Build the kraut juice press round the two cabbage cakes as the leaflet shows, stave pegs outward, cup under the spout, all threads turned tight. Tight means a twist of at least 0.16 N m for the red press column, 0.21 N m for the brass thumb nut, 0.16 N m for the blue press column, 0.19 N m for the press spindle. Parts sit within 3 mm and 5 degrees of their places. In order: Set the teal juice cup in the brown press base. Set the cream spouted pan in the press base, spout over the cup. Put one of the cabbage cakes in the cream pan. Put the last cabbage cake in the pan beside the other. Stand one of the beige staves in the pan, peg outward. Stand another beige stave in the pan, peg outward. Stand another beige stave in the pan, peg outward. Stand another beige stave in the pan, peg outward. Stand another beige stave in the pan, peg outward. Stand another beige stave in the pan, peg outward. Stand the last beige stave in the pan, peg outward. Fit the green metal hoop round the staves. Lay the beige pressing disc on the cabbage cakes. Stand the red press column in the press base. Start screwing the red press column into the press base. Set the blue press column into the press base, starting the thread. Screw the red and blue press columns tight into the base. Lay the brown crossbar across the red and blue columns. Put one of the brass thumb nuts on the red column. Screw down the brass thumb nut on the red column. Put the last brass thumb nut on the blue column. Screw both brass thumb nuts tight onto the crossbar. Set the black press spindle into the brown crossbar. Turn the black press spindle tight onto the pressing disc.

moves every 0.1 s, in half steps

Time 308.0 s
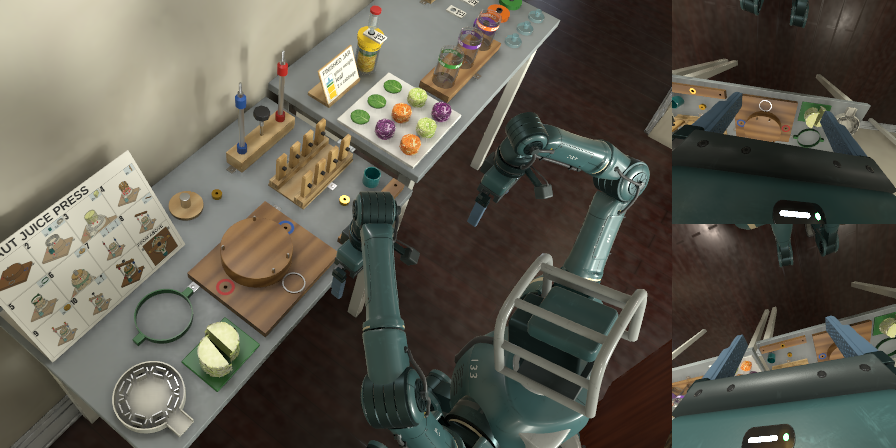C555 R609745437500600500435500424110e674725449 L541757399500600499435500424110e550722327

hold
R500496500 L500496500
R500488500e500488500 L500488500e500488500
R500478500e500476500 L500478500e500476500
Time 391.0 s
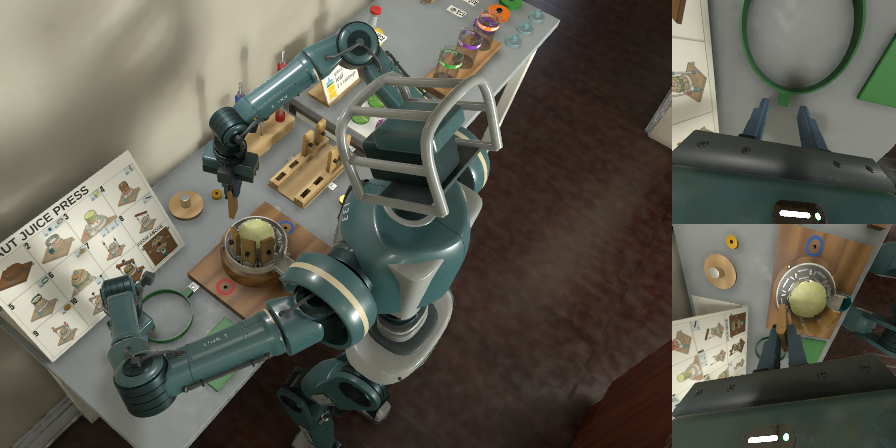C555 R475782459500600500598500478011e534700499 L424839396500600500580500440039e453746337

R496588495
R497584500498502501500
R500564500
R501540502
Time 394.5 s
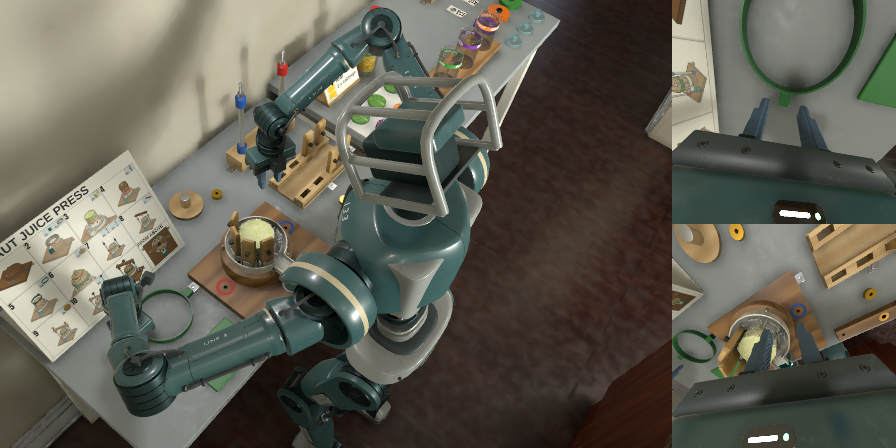C555 R496798485500600499576501565034e552708523 L424839396500600500580500440039e453746337

R576526593502400499500
R575528592502400499500e601544560
R576526590502400499500e608554552
R577526592500400497500e616560544
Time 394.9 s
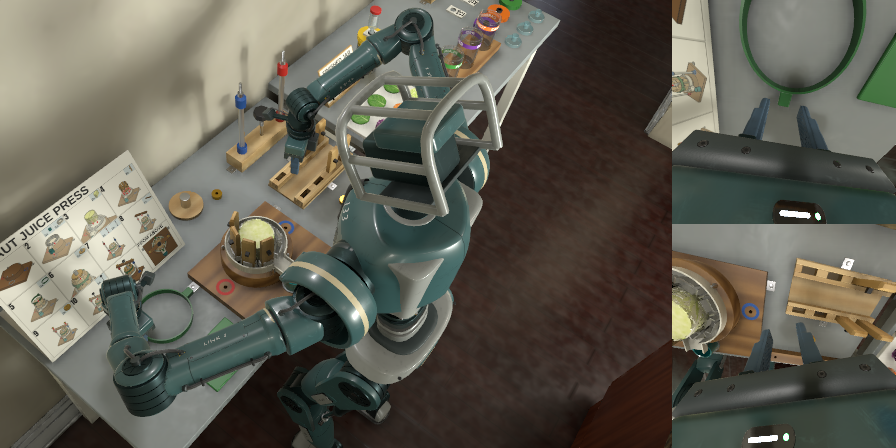C555 R512803504500600499512501599034e574717536 L424839396500600500580500440039e453746337

R577526595500400497500e616558529
R577526592502400499500e613556516
R574526587502404499500
R568526579502412499500
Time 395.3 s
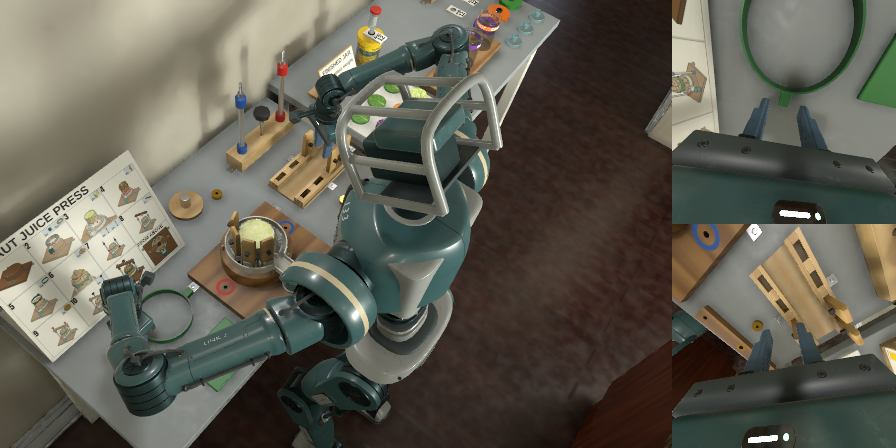C555 R528809523500600500444500583034e598729540 L424838396500600500580500440039e453746337

R548522559500434497500e561532495
R529518533500460497500
R512510516502482499500
hold
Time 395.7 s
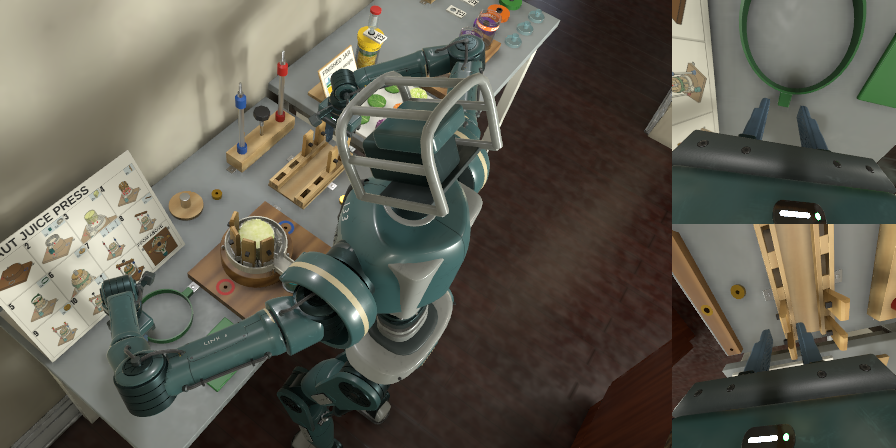C555 R535813532500600500420500560034e607733540 L424839396500600500580500440039e453746337

R500500500
R499500498500500500500
hold
R500502500
R500508500
R500524500
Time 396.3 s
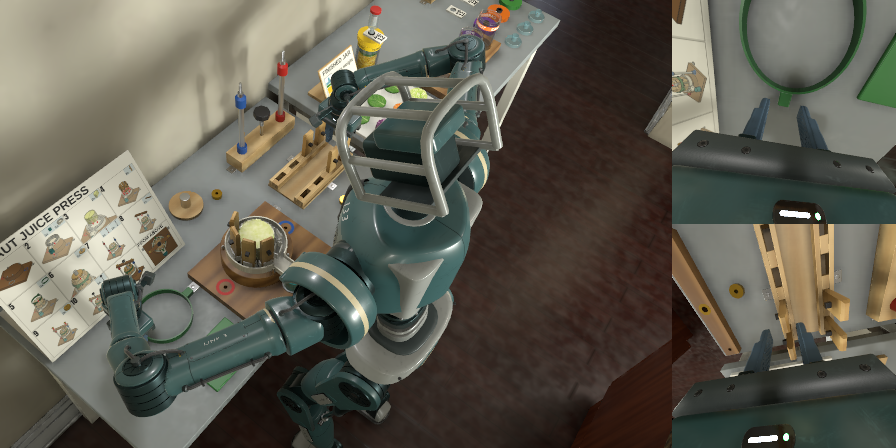C555 R535813532500600501420500559034e606734540 L424839396500600500580500440039e453746337

R497536500500498500500
R498544501
R500544500500500500473
R500532500
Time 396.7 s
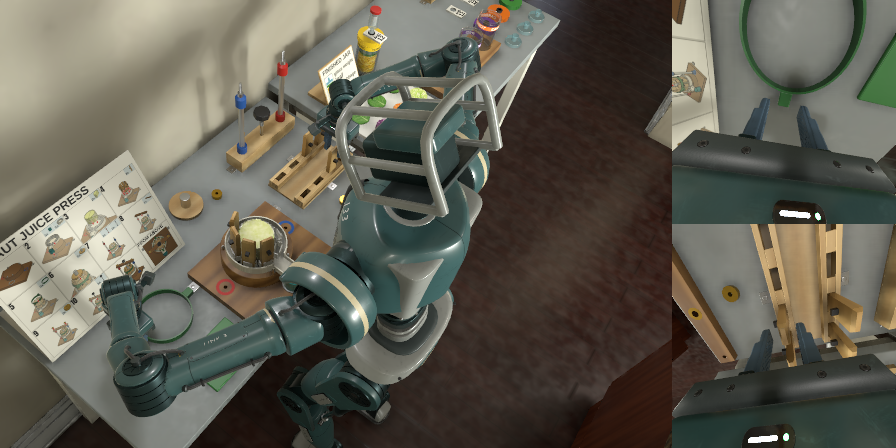C555 R535822532500600500419500559030e604736540 L424839396500600500580500440039e453746337

R500518500
hold
hold
hold
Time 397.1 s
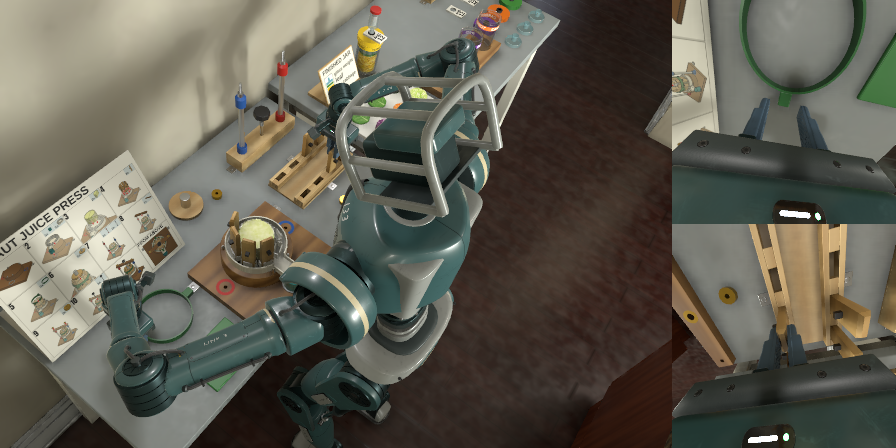C555 R535824532500600500419500559011e603737540 L424839396500600500580500440039e453746337

R500492500
R500480500
R500456500
R498434497
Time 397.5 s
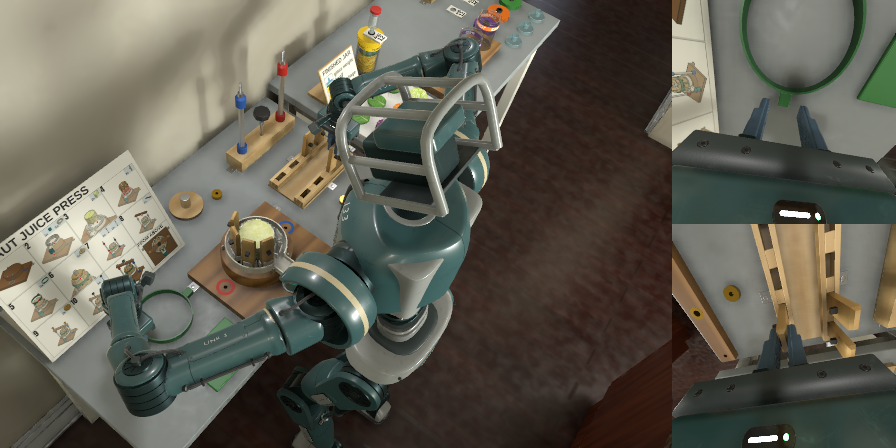C555 R535819532500600500419500559011e605736540 L424839396500600500580500440039e453746337

R494418485500498500500e509474496
R488414469500496500500e500470497
R476424441500492500500e478472501
R466440416499488498500e454470504
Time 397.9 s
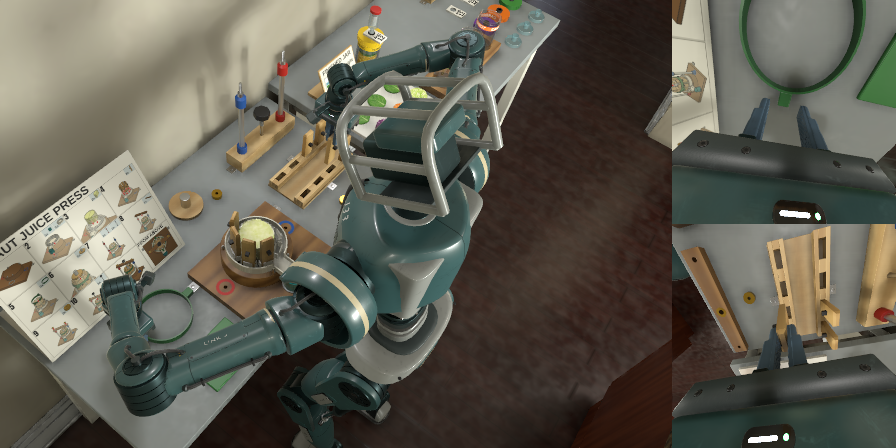C555 R532801523500600501417499555011e605730540 L424838396500600500580500440039e453746337

R461450400499486498500e434466504
R458456395500486500500e421466501
R457456390498484501500e411460493
R457458390498484501500e406458487
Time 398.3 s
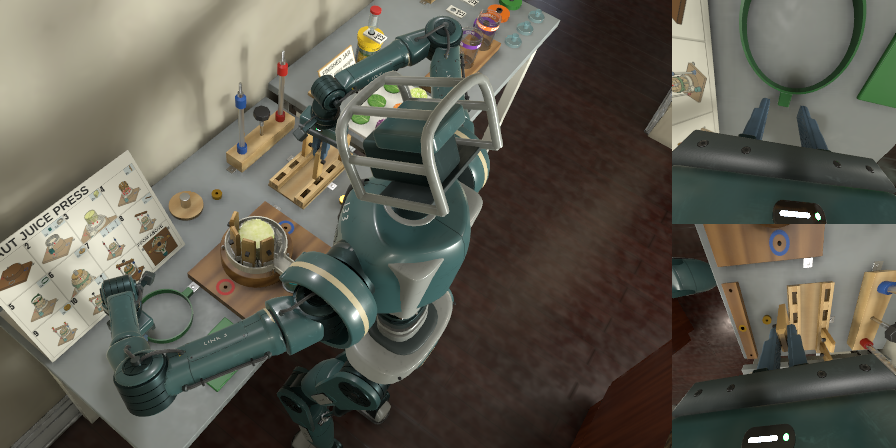C555 R523791500500600501411500546011e588722540 L424838396500600500580500440039e453746337

R457456390498486501500e402458478
R457456390498486501500e400460469
R458456392498484501500e400460459
R458456392498484501500e403458449
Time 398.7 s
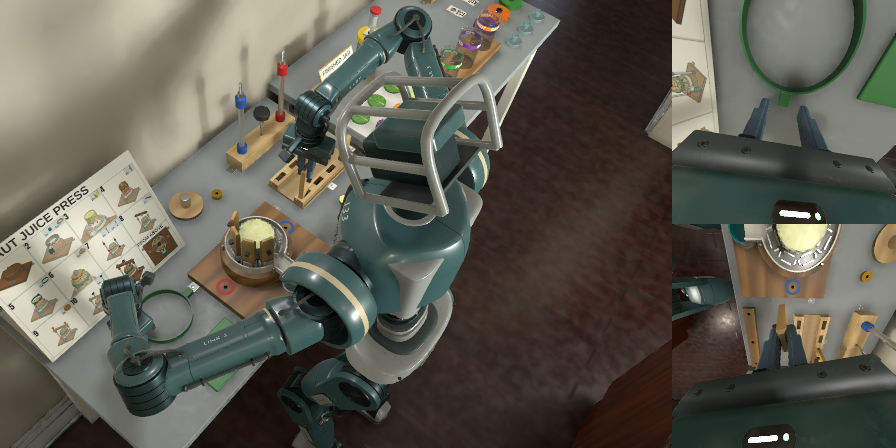C555 R516783480500600501407500537011e567713533 L424839396500600500580500440039e453746337

R457456390498486501500e405464441
R458464392500486500500e408472436
R463484406500486500500e418486439
R470510425498490501500e435498448
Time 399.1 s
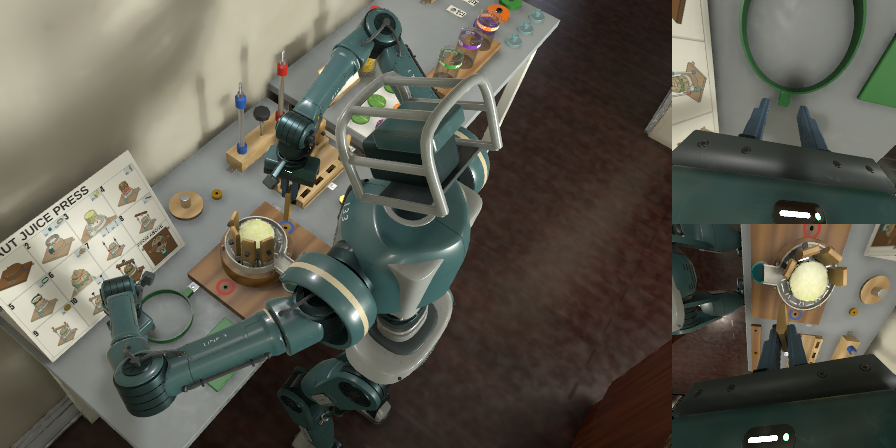C555 R507777456500600501403500526011e547707520 L424839396500600500580500440039e453746337

R481546454498494501500
R489574478
R498588494
R500586500
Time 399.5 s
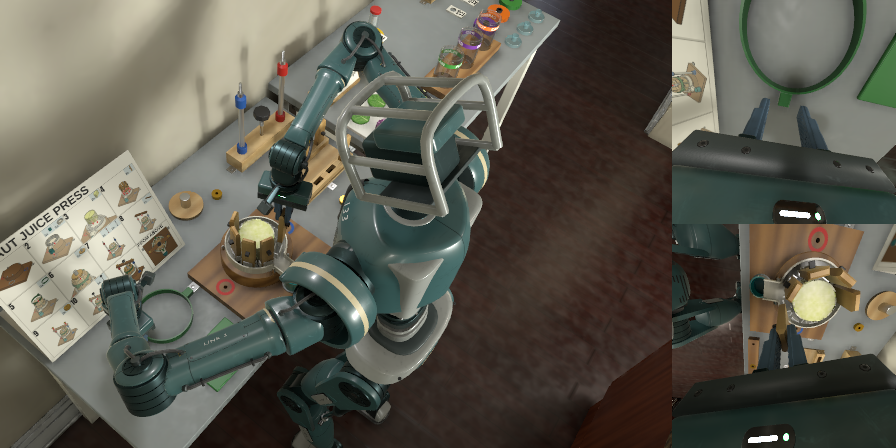C555 R505792451500600500403500524011e538713515 L424839396500600500580500440039e453746337

R501564502
R500540500
R500518500
hold
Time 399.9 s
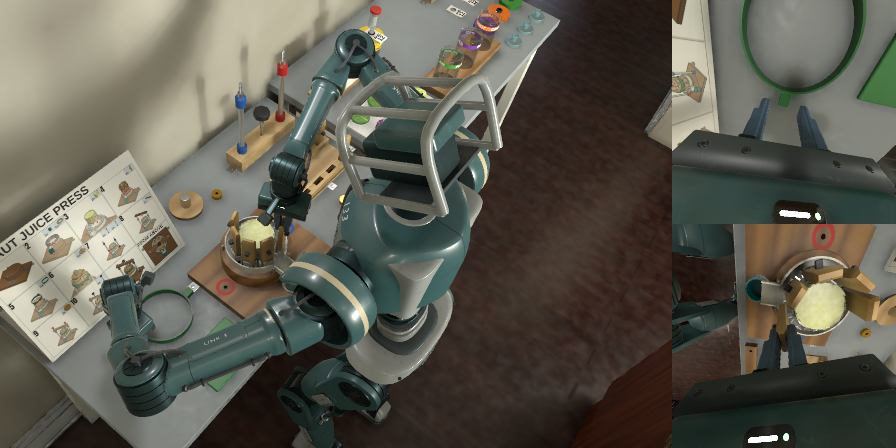C555 R505799451500600500403500524011e536718515 L424839396500600500580500440039e453746337

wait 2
R498500501
R497502502
R492504503502498499500
R491506504
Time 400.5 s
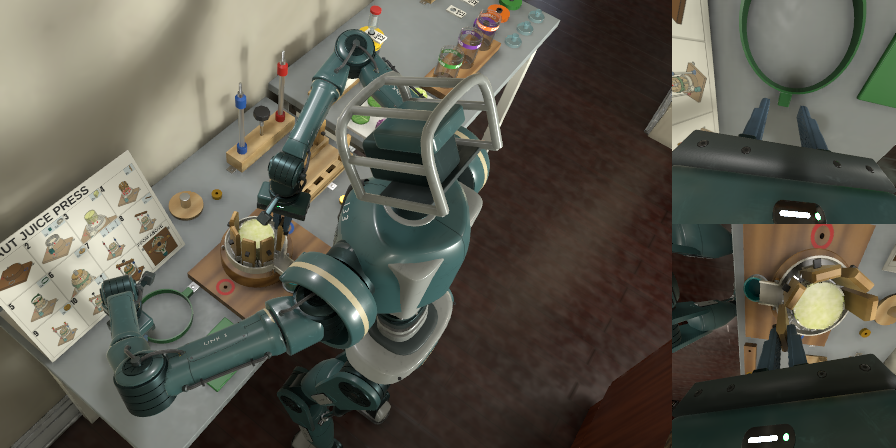C555 R504800452500600501403500524011e536718515 L424839396500600500580500440039e453746337

R492512503
R495516504
R498520501
R500522500e494504495
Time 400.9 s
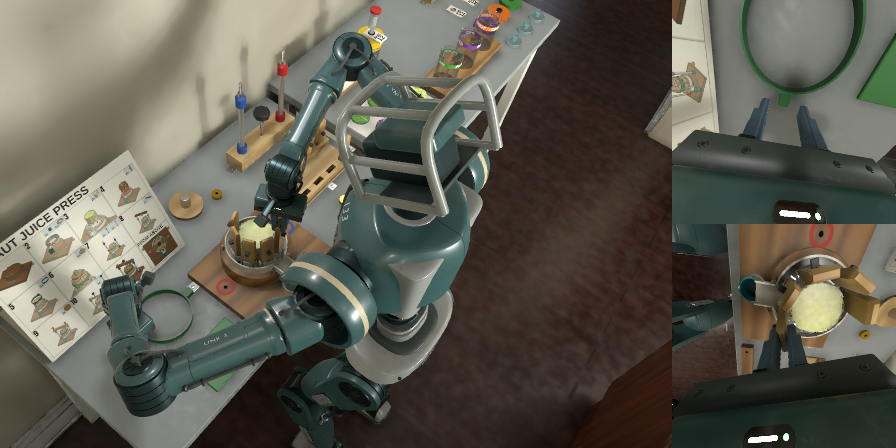C555 R503803452500600501403500524011e535720515 L424839396500600500580500440039e453746337

R500524500
R501522502
R501516502
R501510502
